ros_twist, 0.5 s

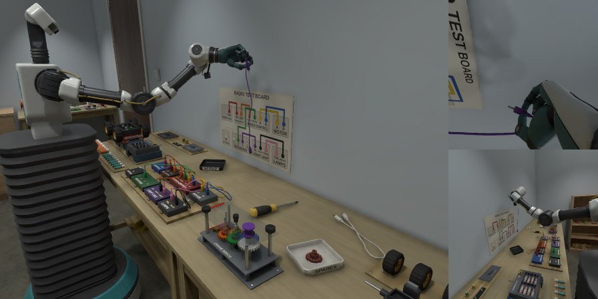R 691 -563 480, 20 -91 -37, 94 7 33, 1, tips 18 35 106, 19 56 108, 7 46 62, -10 43 56, -22 42 51. Base. Camera -111 -1530 533, 54 78 -31, 82 -57 -3

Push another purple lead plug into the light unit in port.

twist: {linear: {x: -0.003, y: 0.003, z: 0.002}, angular: {x: 0.00, y: 0.00, z: 0.00}}
gripper: {position: 0.000}
thumb: {thumb_x: 0.000, thumb_y: 0.000, thumb_z: 0.000}
index: {index_x: 0.000, index_y: 0.000, index_z: 0.000}
middle: {middle_x: 0.000, middle_y: 0.000, middle_z: 0.000}
ring: {ring_x: 0.000, ring_y: 0.000, ring_z: 0.000}
little: {little_x: 0.000, little_y: 0.000, little_z: 0.000}
cmd_vel: {linear: {x: -0.002, y: 0.003}, angular: {z: 0.000}}
